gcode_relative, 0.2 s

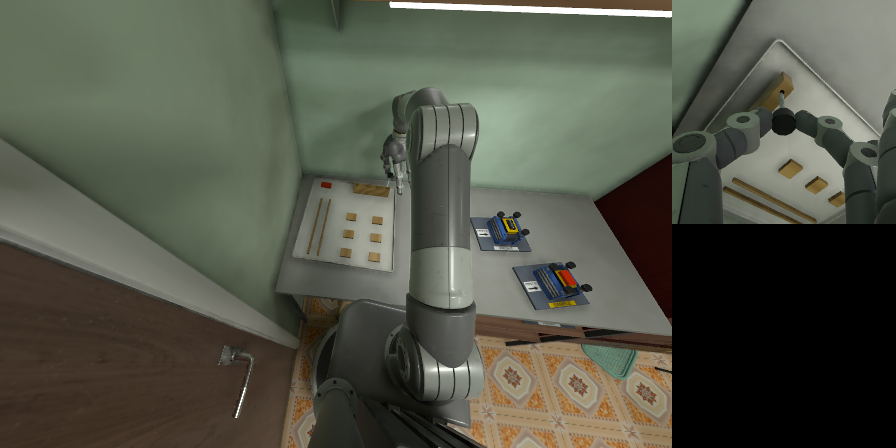R 725 108 148, -3 -3 -100, -73 -68 4, 17, tips 0 -22 175, 30 103 173, 0 19 177, -30 98 175. Base. Camera 7 172 834, 52 13 -85, 24 -97 0

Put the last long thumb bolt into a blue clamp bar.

G91 G1 X-1.7 Y-5.4 Z25.0 A0.0 B0.0 C2.7 S2.8
